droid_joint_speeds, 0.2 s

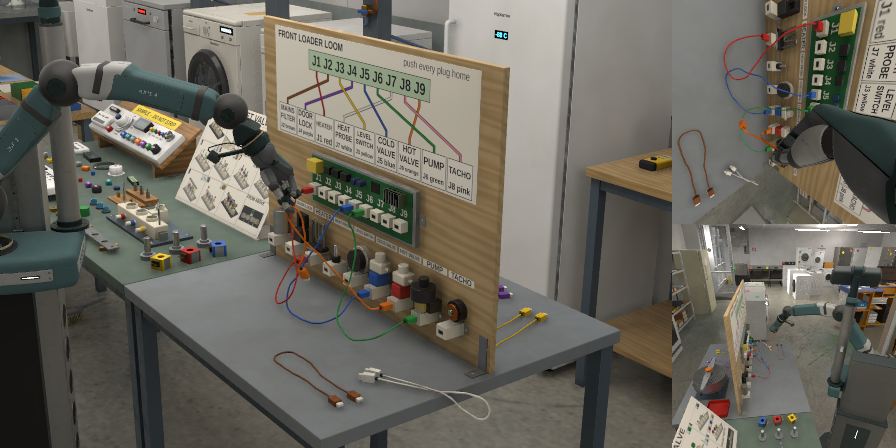R joints -78 32 74 37 -75, 227 665 311, 64 23 -73, -65 68 -35, 0, tips 15 42 125, 16 53 126, 6 44 69. Torso joints 668. Base. Camera 2286 464 995, -93 14 -33, 15 99 -1

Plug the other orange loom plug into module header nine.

[-0.12, -0.20, 0.38, 0.05, -0.72, 1.00, 0.000, 0.000, 0.000, 0.000, 0.000, 0.000, 0.000, 0.000, 0.000, 0.000, 0.000, 0.000, 0.00]
